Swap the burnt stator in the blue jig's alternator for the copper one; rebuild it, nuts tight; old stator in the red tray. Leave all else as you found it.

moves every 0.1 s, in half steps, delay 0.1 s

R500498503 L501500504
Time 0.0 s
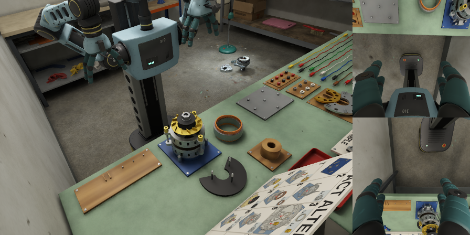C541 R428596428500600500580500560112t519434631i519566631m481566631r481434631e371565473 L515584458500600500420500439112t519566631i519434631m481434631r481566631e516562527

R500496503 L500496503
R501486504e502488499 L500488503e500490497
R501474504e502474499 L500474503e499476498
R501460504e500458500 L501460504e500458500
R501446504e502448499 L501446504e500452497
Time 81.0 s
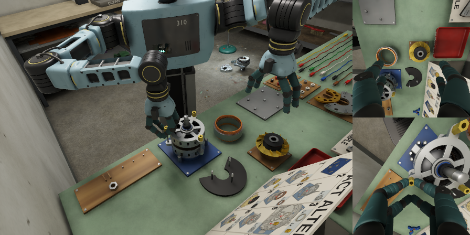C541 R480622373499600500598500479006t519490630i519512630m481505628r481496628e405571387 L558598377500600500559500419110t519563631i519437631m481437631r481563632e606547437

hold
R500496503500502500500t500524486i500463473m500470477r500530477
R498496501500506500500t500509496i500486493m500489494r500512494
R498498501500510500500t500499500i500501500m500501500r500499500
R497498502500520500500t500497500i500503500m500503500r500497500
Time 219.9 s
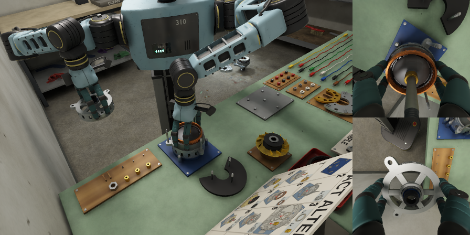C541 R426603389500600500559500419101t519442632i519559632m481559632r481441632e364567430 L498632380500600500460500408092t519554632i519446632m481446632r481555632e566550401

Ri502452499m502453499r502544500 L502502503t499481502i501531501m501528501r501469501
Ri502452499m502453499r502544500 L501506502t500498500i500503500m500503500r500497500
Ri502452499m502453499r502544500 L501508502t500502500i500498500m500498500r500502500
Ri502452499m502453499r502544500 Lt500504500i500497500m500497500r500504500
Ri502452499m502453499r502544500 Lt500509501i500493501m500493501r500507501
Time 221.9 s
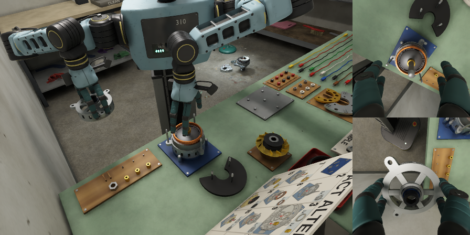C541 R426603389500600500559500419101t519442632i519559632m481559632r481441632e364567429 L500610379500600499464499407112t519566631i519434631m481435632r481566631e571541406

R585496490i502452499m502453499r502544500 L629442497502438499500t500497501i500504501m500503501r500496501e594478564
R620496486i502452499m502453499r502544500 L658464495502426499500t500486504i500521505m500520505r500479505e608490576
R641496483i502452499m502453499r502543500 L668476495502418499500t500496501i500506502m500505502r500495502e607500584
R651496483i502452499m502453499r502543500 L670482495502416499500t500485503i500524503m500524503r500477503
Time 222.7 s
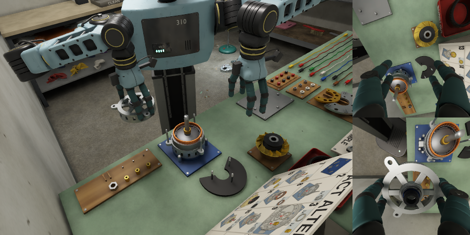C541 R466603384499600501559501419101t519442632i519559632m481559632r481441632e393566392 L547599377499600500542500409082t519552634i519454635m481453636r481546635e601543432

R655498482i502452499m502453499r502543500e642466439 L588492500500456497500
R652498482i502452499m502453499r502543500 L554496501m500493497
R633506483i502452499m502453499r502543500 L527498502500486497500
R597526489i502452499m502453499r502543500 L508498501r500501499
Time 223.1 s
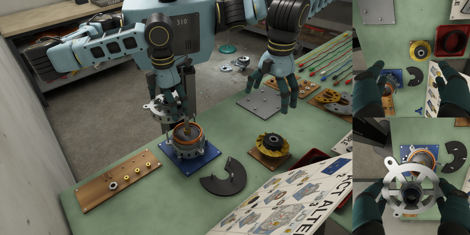C541 R491603381499600501559501419101t519442632i519559632m481559632r481441632e416561384 L558598377500600500558500418108t519562632i519438632m481438631r481562632e605545438

R556544495i502452499m502453499r502543500
R524552499i502452499m502453499r502543500
R504546499i502452499m502453499r502543500
R500530500i502452499m502453499r502543500
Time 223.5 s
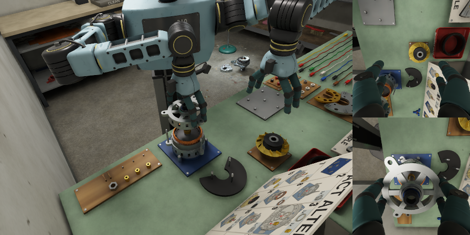C541 R498611380500600501559501419101t519442632i519559632m481559632r481441632e422564383 L559598377500600500559500419108t519562632i519438631m481438631r481562631e605545437

Ri502452499m502453499r502543500
R498504501i502452499m502453499r502543500
Ri502452499m502453499r502543500
Ri502452499m502453499r502543500
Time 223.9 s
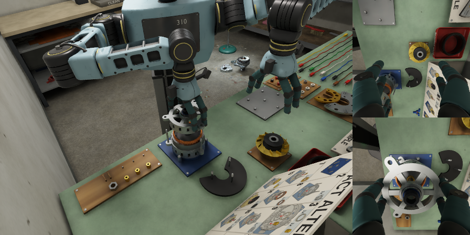C541 R498613380500600500559500419101t519442632i519559632m481559632r481441632e422565383 L559598377500600500559500419108t519562632i519438631m481438631r481563631e605545438

Ri502452499m502453499r502543500
Ri502452499m502453499r502543500
Ri502452499m502453499r502543500
Ri502452499m502453499r502543500
Ri502452499m502453499r502543500
Ri502452499m502453499r502543500
Ri502452499m502453499r502543500
Ri502452499m502453499r502543500
Ri502452499m502453499r502543500
R496496501i502452499m502453499r502543500 L495498504
R494496502i502452499m502453499r502543500
Ri502452499m502453499r502543500
Ri502452499m502453499r502543500
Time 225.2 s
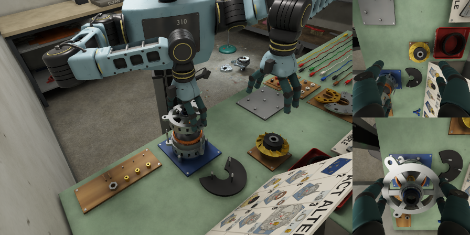C541 R498613379500600500559500419101t519442632i519559632m481559632r481441632e422565383 L558598377500600500559500419108t519562632i519438631m481438631r481563631e605545437

Ri502452499m502453499r502543500 L497498502
Ri502452499m502453499r502543500
Rt498531502i502452499m502453499r502543500
Ri502452499m502453499r502543500
R498502501i502452499m502453499r502543500
R498506501i502452499m502453499r502543500
R498510501t499531502i502452499m502453499r502543500
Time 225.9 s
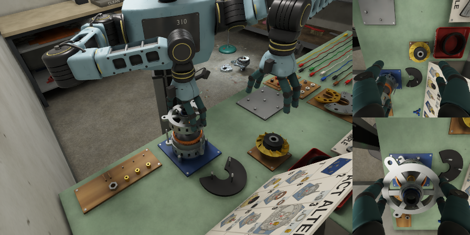C541 R498613379500600500559500419101t518442632i519559632m481559632r481441632e422566383 L558598377500600500559500419108t519562632i519438631m481438631r481563631e605545437

R497512502i502452499m502453499r502543500
R498514504i502452499m502453499r502543500
R497514502i502452499m502453499r502543500
R497512502i502452499m502453499r502543500
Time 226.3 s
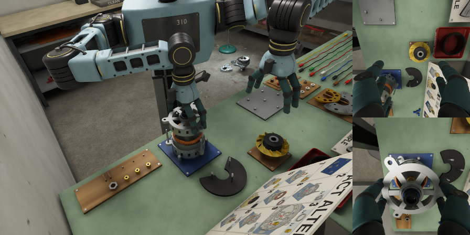C541 R498616380500600500559500419101t518442632i519559632m481559632r481441632e422567383 L558598377500600500559500419108t519562632i519438631m481438631r481563631e605545437

R498512501i502452499m502453499r502543500
R500512503i502452499m502453499r502543500
R500512503i502452499m502453499r502543500
R497512502i502452499m502453499r502543500
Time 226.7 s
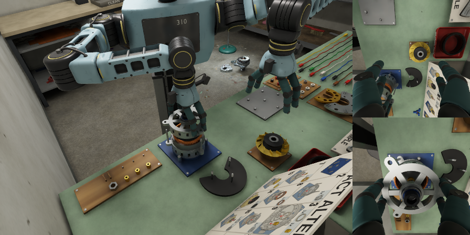C541 R498618379500600500559500419101t518442632i519559632m481559632r481441632e422568383 L558598377500600500559500419108t519562632i519438631m481438631r481563631e605545437

R497512502i502452499m502453499r502543500
R497514502i502452499m502453499r502543500
R497514502i502452499m502453499r502543500
R498512501i502452499m502453499r502543500
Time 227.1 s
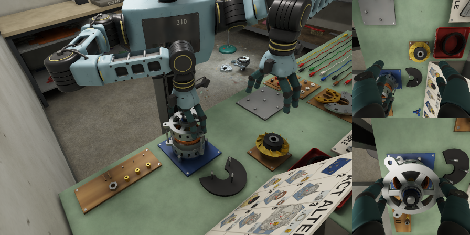C541 R498621380500600500559500419101t518442632i519559632m481559632r481441632e421569383 L558598377500600500559500419108t519562632i519438631m481438631r481563631e605545437

R498512501i502452499m502453499r502543500
R498512501i502452499m502453499r502543500
R500512503i502452499m502453499r502543500
R497512502i502452499m502453499r502543500
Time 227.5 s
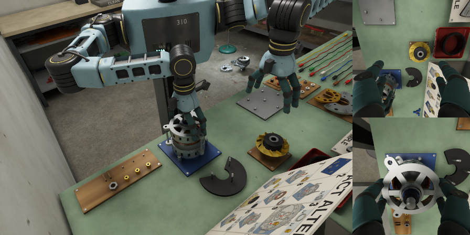C541 R498623379500600500559500419101t518442632i519559632m481559632r481441632e421570383 L558598377500600500559500419108t519562632i519438631m481438631r481563631e605545437

R497512502i502452499m502453499r502543500
R497514502i502452499m502453499r502543500
R498514501i502452499m502453499r502543500
R498514501i502452499m502453499r502543500
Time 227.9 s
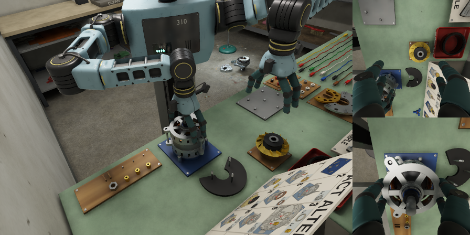C541 R498626380500600500559500419101t518442632i519559632m481559632r481441632e421571383 L558598377500600500559500419108t519562632i519438631m481438631r481563631e605545437

R498512501i502452499m502453499r502543500
R498512501i502452499m502453499r502543500
R498512501i502452499m502453499r502543500
Ri502452499m502453499r502543500
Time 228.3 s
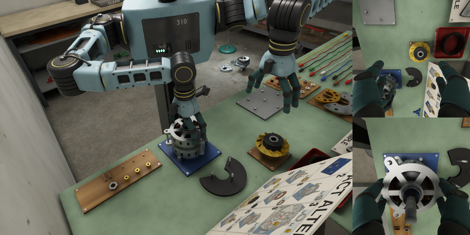C541 R498628379500600500559500419101t518442632i519559632m481559632r481441632e421573383 L558598377500600500559500419108t519562632i519438631m481438631r481563631e605545437

R497504502i502452499m502453499r502543500
Ri502452499m502453499r502543500
R498498501500500500500i502452499m502453499r502543500
Ri502452499m502453499r502543500
Ri502452499m502453499r502543500
Ri502452499m502453499r502543500
Ri501452499m501453499r502543500
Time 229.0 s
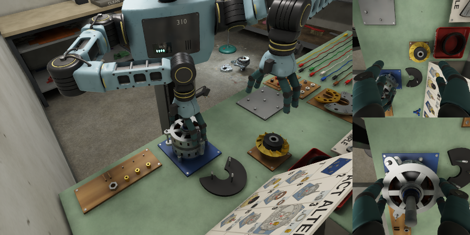C541 R498628380500600500559500419102t519441632i519559632m481560632r481441632e421573383 L558598377500600500559500419108t519562632i519438631m481438631r481563631e605545437

Ri501452499m501453499r501543500
R498500501t500528503i501456501m501458501r501539501
Rt500513502i501480503m501481503r501517503
Rt500499500i500501500m500501500r500499500
Rt499498500i500503500m500503500r500498500
Rt499496500i500504500m500504500r500497500
Rt500498501r500498501
hold
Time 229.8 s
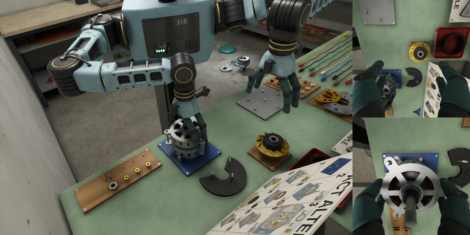C541 R498628379500600500559500419112t518436631i519564632m481564631r481436631e421573383 L558598377500600500559500419108t519562632i519438631m481438631r481563631e605545437

R497492502
R497480502
R497462502
R498446501t500500499i500499500m500498500r500500499
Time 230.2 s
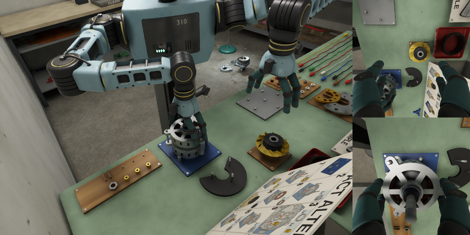C541 R498626379500600500559500419112t519436632i519564632m481564631r481436632e421572383 L558598377500600500559500419108t519562632i519438631m481438631r481563631e605545437

R498426501t500509499i500489500m500489500r500510499
R497410502t500510499m500489500
R481398495501514502500t500510499i500490499m500490499r500510499
R455396484501536502500t500511499i500491499m500490499r500510499
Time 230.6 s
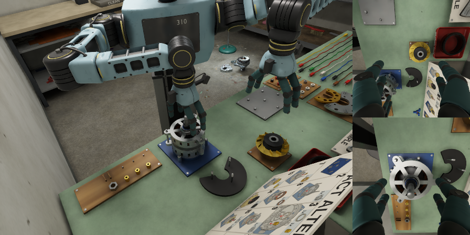C541 R497613379500600500558500419091t519447631i519554632m481554632r481446631e421566383 L558598377500600500559500419108t519562632i519438631m481438631r481563631e605545437

R418422469501568502500t500512500i500490500m500489500r500511500
R385458455500598500500t500512500i500489500m500488500r500512500
R365490445500618500500t500513500i500489500m500488500r500512500
R357508441500628500500t500512500i500489500m500489500r500512500
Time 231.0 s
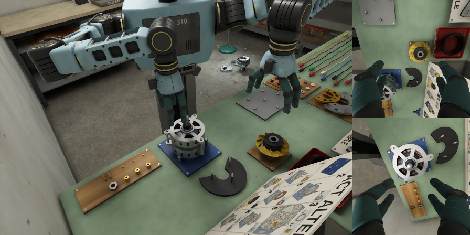C541 R482604373500600500517500401064t519462631i519542631m481540631r481459631e408562386 L558598377500600500559500419108t519562632i519438631m481438631r481563631e605545437

R370534449500628500500t500512500i500489500m500488500r500512500
R392566462501626502500t500512500i500488500m500488500r500512500
R426600479501614502500t500512500i500488500m500488500r500512500
R455620494500600503500t500505500i500487500m500488500r500512500e466542521
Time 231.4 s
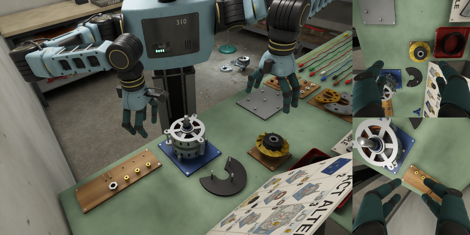C541 R464612365501600501450501413035t519477631i519529632m481527631r481473631e393567392 L558598377500600500559500419108t519562632i519438631m481438631r481563631e605545437

R478616504500578503500t500504500i500494500m500494500r500506500e480538513
R490596507498558501500i500494500m500495500r500505500e490532507
R496564508500536500500t500506499i500492498m500493498r500507498e495520504
R499536506499520498500t500501500i500498500m500498500r500502500e497510502
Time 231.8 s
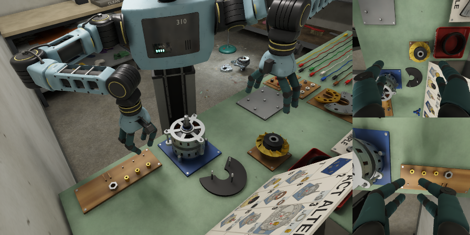C541 R462629365500600501422501438021t519482631i519519631m481519631r481481631e391572394 L558598377500600500559500419108t519562632i519438631m481438631r481563631e605545437

R498516504i500499500e498504501
Re500502500
Rm500501500
hold
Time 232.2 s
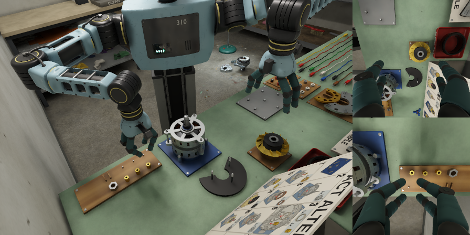C541 R462631366501600500419501441020t519482631i519518631m481518631r481482631e390572394 L558598377500600500559500419108t519562632i519438631m481438631r481563631e605546437

hold
hold
R498528501500508500500
R500554500500514500500
R501572502500516500500
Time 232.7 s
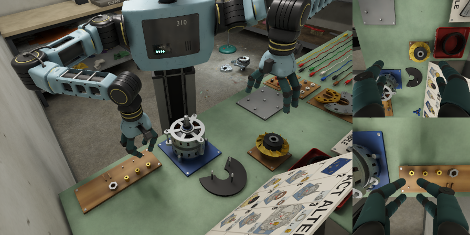C541 R462634366500600501418501443021t519482631i519518631m481518631r481482631e391574394 L558598377500600500559500419108t519562632i519438631m481438631r481563631e605546437

R501572502498512501500
R500564503
R500552503t500505500i500495500m500495500r500505500
R498534501
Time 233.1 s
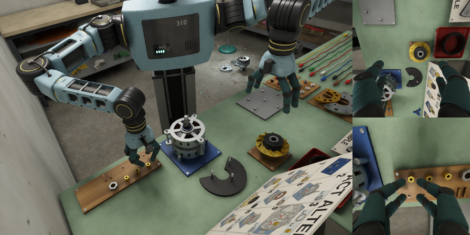C541 R462645366500600500415500448019t519483631i519518631m481518631r481482631e392578394 L558598377500600500559500419108t519562632i519438631m481438631r481563631e605546437

Rt500505500i500495500m500495500r500506500
Rt500505500i500495500m500495500r500506500
R500500503t500507497i500489496m500490496r500511496
Rt500521489i500468481m500470482r500530481
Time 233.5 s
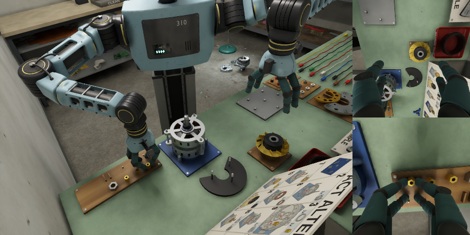C541 R462647366500600500415500448009t519488631i519513632m481510630r481491631e392579394 L558598377500600500559500419108t519562632i519438631m481438631r481563631e605546437

R500494503t500531479i500455462m500459465r500540464
R498468501t500528482i500458466m500466472r500534471
R498436501i500458466r500533473
R501398502500492500500i500457465m500466472r500534472
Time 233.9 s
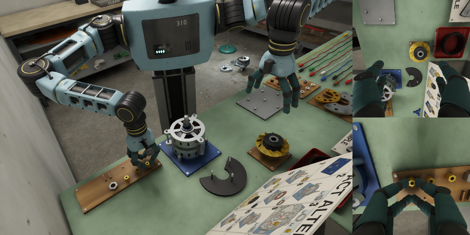C541 R462643365500600500415500448006t519490629i519512631m481505628r481496628e391578394 L558598377500600500559500419108t519562632i519438631m481438631r481563631e605546437

R504370502500482500500t500528482i500456464m500465471r500534471
R507350500500472500500
R515344503500464500500
R534358522501456502500
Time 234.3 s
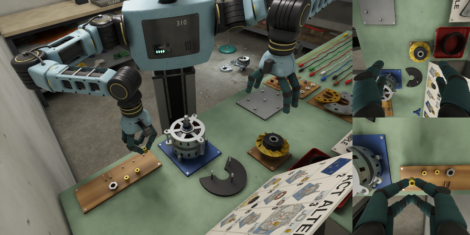C541 R463622365500600499422500438006t519490629i519512631m481505628r481496628e391570394 L558598377500600500559500419108t519562632i519438631m481438631r481563631e605546437

R560380545501450502500
R586416573501446502500e564458466
R605448591503444500500e584468461
R615472601502444499500e596474461
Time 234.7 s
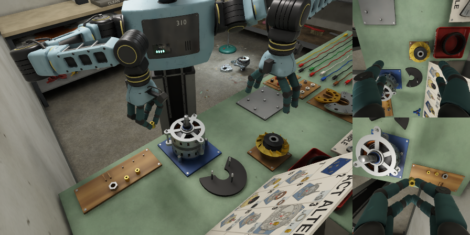C541 R474606374500600500442500418006t519490629i519512631m481505628r481496628e400563389 L558598377500600500559500419108t519562632i519438631m481438631r481563631e605545437

R616484602502446499500
R611496599502450499500t500527483
R602508591502454499500
R582522571502462499500
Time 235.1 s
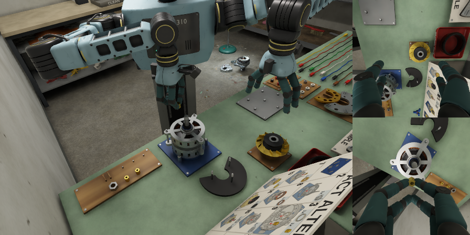C541 R492605389499600500467500406006t519490629i519512631m481505628r481496628e417560384 L558598377500600500559500419108t519562632i519438631m481438631r481563631e605545437

R559530551502472499500
R532526528
R515518516499492498500
hold
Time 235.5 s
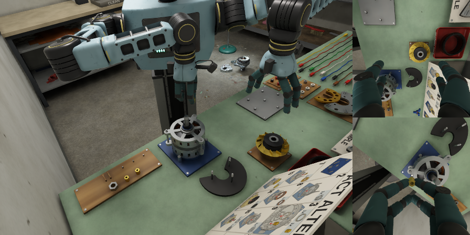C541 R500609395499600500479500402006t519490629i519512631m481505628r481496628e425562383 L558598377500600500559500419108t519562632i519438631m481438631r481563631e605545437

hold
hold
R498500501502500499500
hold
hold
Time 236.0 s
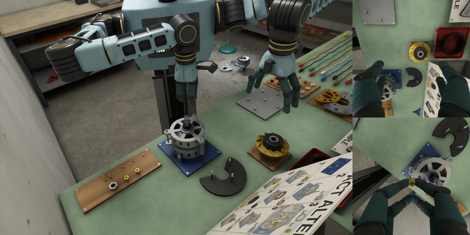C541 R500609396500600500480500402006t519490629i519512631m481505628r481496628e425562383 L558598377500600500559500419108t519562632i519438631m481438631r481563631e605545437

hold
R497520502
R498540504
R498556504
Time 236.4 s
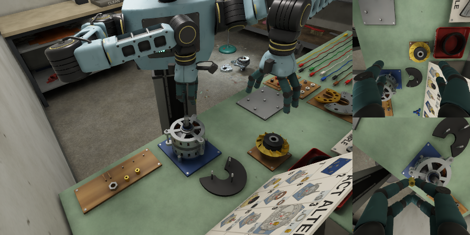C541 R500611396500600501480501402006t519490629i519512631m481505628r481496628e425563382 L558598377500600500559500419108t519562632i519438631m481438631r481563631e605545437

R498556504
R498548504
R497536502t500527484i500456463
R497526502
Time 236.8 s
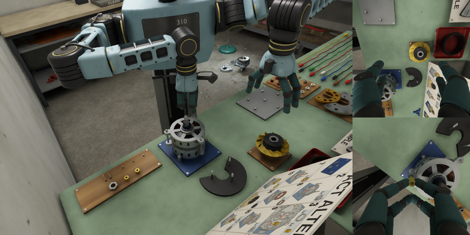C541 R500619396500600501480501402006t519490629i519512631m481505628r481496628e425567382 L558598377500600500559500419108t519562632i519438631m481438631r481563631e605545437

R498518501
R498512501
hold
Rt500526484m500466472r500533472
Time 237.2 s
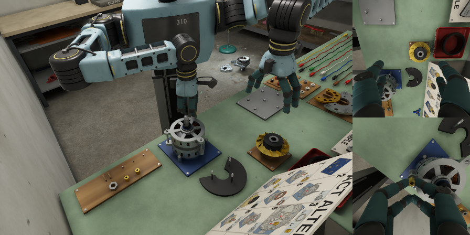C541 R500622396500600501480501402006t518490630i519512631m481505628r481496628e425568382 L558598377500600500559500419108t519562632i519438631m481438631r481563631e605545437

Ri500457464
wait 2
R500500503500504500500
R500500503500514500500
R503500508500554500500
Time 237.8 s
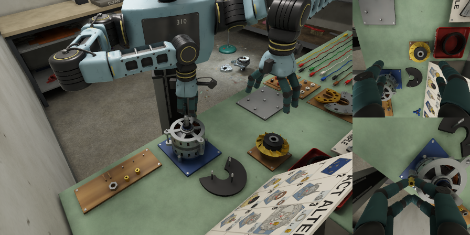C541 R500622396500600501478501402006t518490630i519512631m481505628r481496628e425568382 L558598377500600500559500419108t519562632i519438631m481438631r481563631e605545437

R507500515500598500500
R512500519500632500500
R516500518500648500500
R521498514500654500500
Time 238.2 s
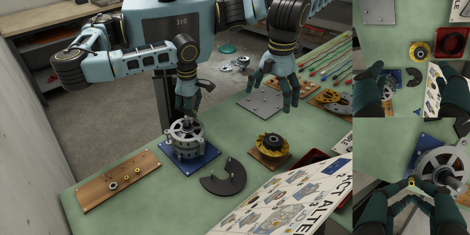C541 R501622398500600500434500425006t518490630i519512630m481505628r481496628e427568382 L558598377500600500559500419108t519562632i519438631m481438631r481563631e605545437

R523498510500656500500
R525498506500656500500
R524498502499656498500
R524498495499656498500
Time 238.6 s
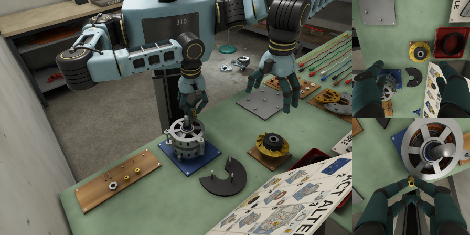C541 R505622400500600500400500501006t518490630i519512631m481505628r481496628e431568382 L558598377500600500559500419108t519562632i519438631m481438631r481563631e605545437

R521498491499656498500
R519498485500656500500
R515498483500656500500
R510498480500656500500
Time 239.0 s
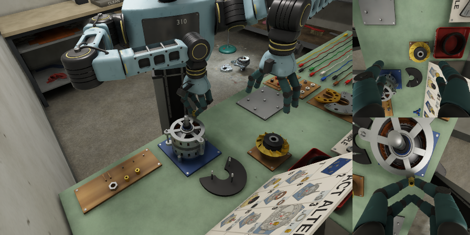C541 R508623398500600500435500576006t518490630i519512631m481505628r481496628e434568382 L558598377500600500559500419108t519562632i519438631m481438631r481563631e605545437

R506498478499656498500
R500498477499656498500
R497498480499646498500t500521489i500465476m500473481r500527481
R496498485500604500500t500508497i500486494m500490495r500510495
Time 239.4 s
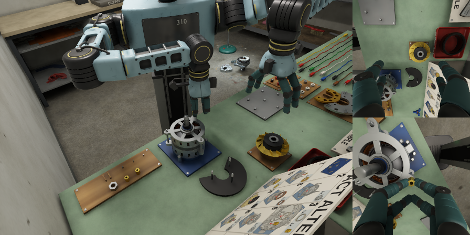C541 R509623394500600500515500599006t518489630i519511630m481505628r481496628e433568382 L558598377500600500559500419108t519562632i519438631m481438631r481563631e605545437

R498498494500554500500t500499500i500501500m500501500r500499500
R500498500498516501500t500497500i500503500m500503500r500497500
R501498504498490501500t500496500i500505500m500504500r500496500
R501498512500444500500t500492500i500508500m500510501r500490501
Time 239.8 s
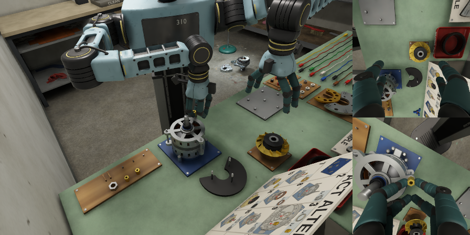C541 R509622393500600500546500589012t518486631i519514631m481508628r481493628e433567382 L558598377500600500559500419108t519562632i519438631m481438631r481563631e605545437

R501498517500398500500t500492500m500510502r500489502
R498500524500364500500t500496500i500504500m500509502r500490502
R495500526500348500500
R491500527500344500500m500504501r500496501
